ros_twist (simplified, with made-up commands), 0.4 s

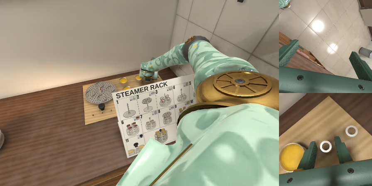R 451 -670 37, 26 -56 -78, -90 -44 1, 38. L 350 208 328, -19 48 -86, 4 88 48, 110. Base. Head -53 46. Camera 89 -65 608, 42 -56 -72, -80 -60 0

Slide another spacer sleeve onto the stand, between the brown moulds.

right_twist: {linear: {x: 0.001, y: -0.001, z: -0.003}, angular: {x: 0.00, y: 0.00, z: 0.00}}
right_gripper: {position: 0.014}
left_twist: {linear: {x: 0.000, y: 0.000, z: 0.000}, angular: {x: 0.00, y: 0.00, z: 0.00}}
left_gripper: {position: 0.110}
cmd_vel: {linear: {x: 0.000, y: 0.000}, angular: {z: 0.000}}
head: {pan: 0.00, tilt: 0.00}
